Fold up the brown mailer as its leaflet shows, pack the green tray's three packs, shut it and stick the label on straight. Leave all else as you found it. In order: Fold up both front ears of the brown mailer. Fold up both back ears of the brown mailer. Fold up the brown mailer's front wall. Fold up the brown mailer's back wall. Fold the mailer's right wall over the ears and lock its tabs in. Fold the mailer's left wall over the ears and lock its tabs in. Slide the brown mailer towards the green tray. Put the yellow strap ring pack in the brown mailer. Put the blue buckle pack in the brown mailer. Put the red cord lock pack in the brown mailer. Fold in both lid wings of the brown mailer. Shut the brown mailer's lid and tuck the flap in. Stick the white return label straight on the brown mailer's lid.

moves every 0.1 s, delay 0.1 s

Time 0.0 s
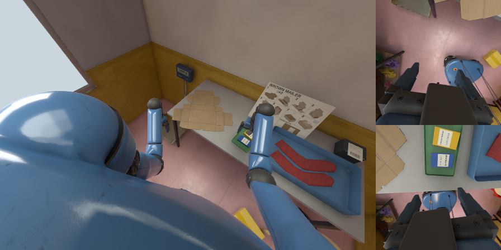C555 R591671345500600500586500449094e570630270 L454685368500600500586500449094e459650292

hold
B501500500
B504501501
R500500500 B509502502
B513503502
B517504503
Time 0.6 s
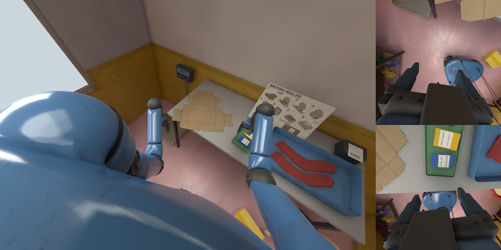C555 R592671345500600500586500449094e570631271 L454685369500600500586500449094e459650293

B521505504
B525505505
B527506505
B529506506
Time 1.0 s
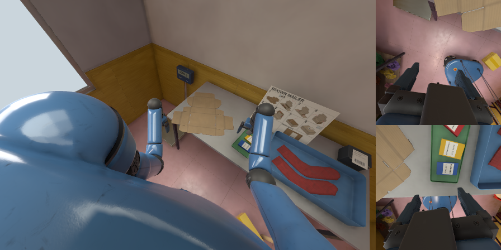C555 R591671345500600500586500449094e570630270 L454685368500600500586500449094e459650292

B531507506
B533507506
B535508506
B536508507
